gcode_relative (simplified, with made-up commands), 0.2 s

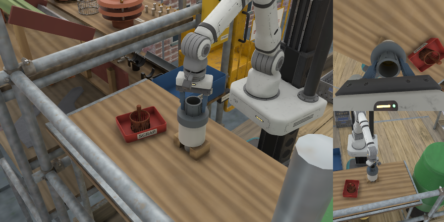R 550 143 206, -1 -1 -100, 71 -71 0, 61. Camera 1071 851 866, -40 -68 -61, -86 52 -1

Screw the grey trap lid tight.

G91 G1 X0.3 Y-0.1 Z0.5 A-0.1 B0.1 C-0.3 S50.8
